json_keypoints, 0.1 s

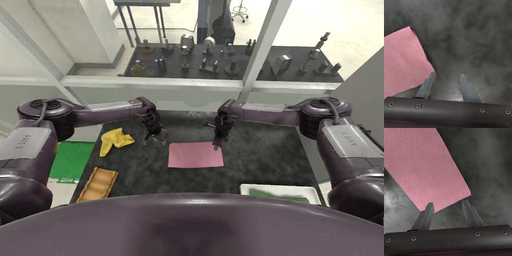R 479 -143 883, -2 0 -100, 92 -38 -2, 55. L 497 182 885, -1 -2 -100, 45 89 -2, 46. Base. Head 0 58. Camera 127 0 1621, 53 0 -85, 0 -100 0
{"right": {"points": [482.0, -142.9, 1002.9, 444.9, -129.1, 883.7, 513.9, -157.8, 882.3]}, "left": {"points": [498.0, 184.2, 1005.0, 511.6, 211.3, 884.4, 481.9, 152.8, 885.7]}, "base": [0.0, 0.0, 0.000], "head": [0.000, 1.011]}

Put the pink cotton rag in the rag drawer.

{"right": {"points": [469.8, -137.0, 1002.8, 436.2, -116.7, 882.8, 503.7, -157.1, 882.9]}, "left": {"points": [492.3, 204.7, 1011.6, 502.3, 235.9, 891.6, 480.8, 173.9, 891.7]}, "base": [0.1, 0.0, 0.000]}
